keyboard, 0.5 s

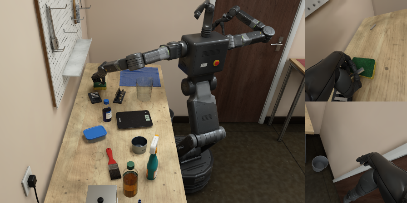R 585 766 2215, 0 100 0, -67 0 74, 96, tips 15 -12 123, 21 106 124, 4 106 125, -13 107 122, -28 104 102. L -318 1030 1724, 10 98 15, 74 3 -67, 0, tips 18 -36 106, 19 -55 108, 7 -44 65, -10 -42 58, -21 -41 53. Base. Camera 1242, 3 56 83, 100 -5 0

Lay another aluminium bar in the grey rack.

R> s1 L> a10 f15 s99 i4 e17 l2 index 0 1 0 little -1 -1 -1
